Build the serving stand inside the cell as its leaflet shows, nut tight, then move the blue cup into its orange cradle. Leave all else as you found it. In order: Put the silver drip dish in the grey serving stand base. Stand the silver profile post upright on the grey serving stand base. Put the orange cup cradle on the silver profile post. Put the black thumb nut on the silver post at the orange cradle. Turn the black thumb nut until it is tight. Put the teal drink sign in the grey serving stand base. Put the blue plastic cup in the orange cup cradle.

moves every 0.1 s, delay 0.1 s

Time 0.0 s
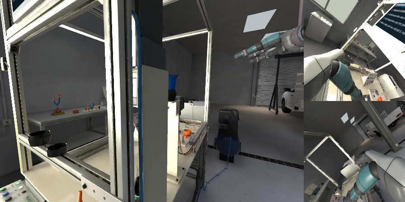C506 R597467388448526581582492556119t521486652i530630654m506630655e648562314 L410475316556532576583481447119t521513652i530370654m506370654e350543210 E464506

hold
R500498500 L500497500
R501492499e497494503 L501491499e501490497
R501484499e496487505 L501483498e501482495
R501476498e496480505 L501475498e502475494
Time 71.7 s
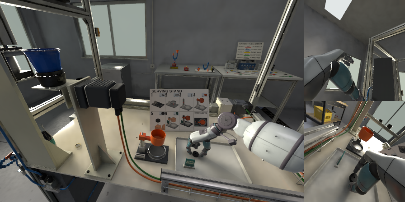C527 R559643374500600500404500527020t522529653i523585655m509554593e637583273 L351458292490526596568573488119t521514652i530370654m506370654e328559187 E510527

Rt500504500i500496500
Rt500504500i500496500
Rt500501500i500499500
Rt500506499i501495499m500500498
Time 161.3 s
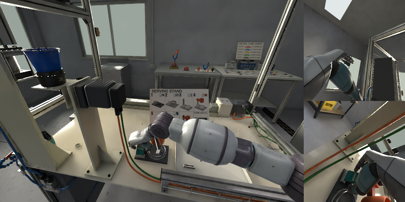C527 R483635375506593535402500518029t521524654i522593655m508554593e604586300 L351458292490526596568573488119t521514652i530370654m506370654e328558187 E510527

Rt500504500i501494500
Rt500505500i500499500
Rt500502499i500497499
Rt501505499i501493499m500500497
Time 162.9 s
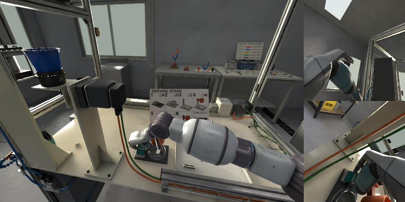C527 R484634374507593536402501518023t521527653i522588655m509555581e605586300 L351458292490526596568573488119t521514652i530370654m506370654e328558187 E510527

R499501499502500499500
R499501499
hold
R499500499499499500500
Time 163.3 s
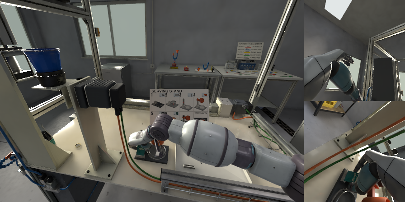C527 R483635374508592538402501518023t521527653i522587655m509555581e605586300 L351458292490526596568573488119t521514652i530370654m506370654e328558187 E510527

hold
R499499499499500500500
R499499498498501500500
hold
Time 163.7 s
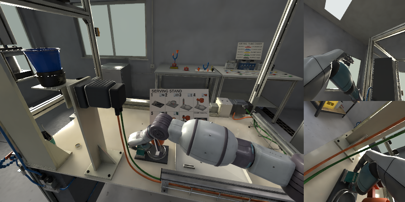C527 R483634373508593537401502517023t521527653i522587655m509555581e604586300 L351458292490526596568573488119t521514652i530370654m506370654e328558187 E510527

R500500499498500500500
R500500499497500501500
hold
hold
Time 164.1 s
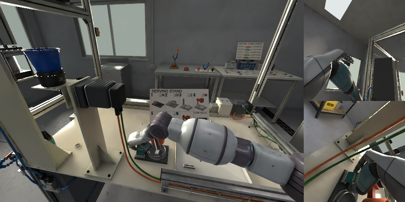C527 R483634373508594534402502518023t520527653i522587655m509555581e604586301 L351458292490526596568573488119t521514652i530370654m506370654e328558187 E510527

hold
R499500499499500500500
R499500499498500500500
R500500499498500501500
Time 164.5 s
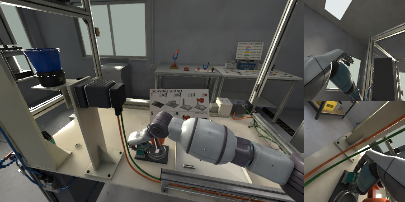C527 R483634373508594532402502518023t520527653i522587655m509555581e604585301 L351458292490526596568573488119t521514652i530370654m506370654e328558187 E510527

R500501499498500501500
R500501498498501501500
R500500498498501501500
R500501499497500501500
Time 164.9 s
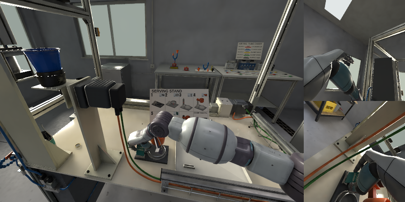C527 R483634372506595530402501518023t521527653i522587655m509555581e604586301 L351458292490526596568573488119t521514652i530370654m506370654e328558187 E510527

R500501499497500501500
hold
R500502499498500500500e499497502
R500502499497500500500
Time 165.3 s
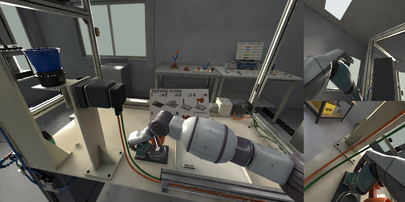C527 R483634371505596527402501518023t521527653i522587655m509555581e604585301 L351458292490526596568573488119t521514652i530370654m506370654e328558187 E510527

R500502499
hold
R500502500
hold
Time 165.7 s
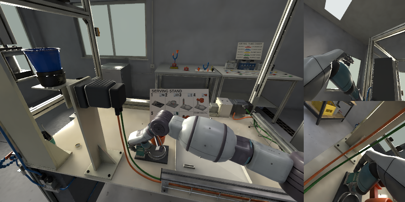C527 R483634371505597525402501518023t521528653i522587655m509555581e604585301 L351458292490526596568573488119t521514652i530370654m506370654e328558187 E510527

hold
hold
R500501500499500500500t502506499m500501499
R500501499498500501500
R500502499497500501500
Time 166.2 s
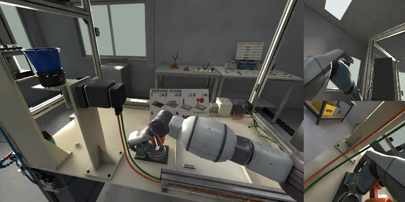C527 R482634371505597524402501518024t521527653i522587655m509555581e603585301 L351458292490526596568573488119t521514652i530370654m506370654e328558187 E510527

R500503499497500500500
R500503500498500500500
R500504499498500500500
R500505499
